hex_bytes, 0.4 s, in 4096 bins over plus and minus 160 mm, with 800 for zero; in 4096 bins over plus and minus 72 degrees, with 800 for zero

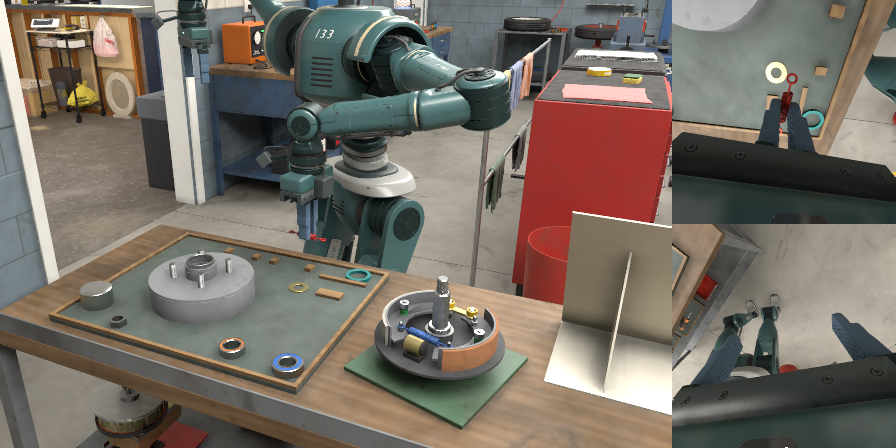R -358 256 1597, 0 100 0, -51 0 86, 110. L -54 459 1058, -1 100 -1, 50 2 86, 11. Base. Camera 1444, 0 39 92, 100 0 0

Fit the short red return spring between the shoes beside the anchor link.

80080080080080080000039D71A6E880D808856FFF800800800
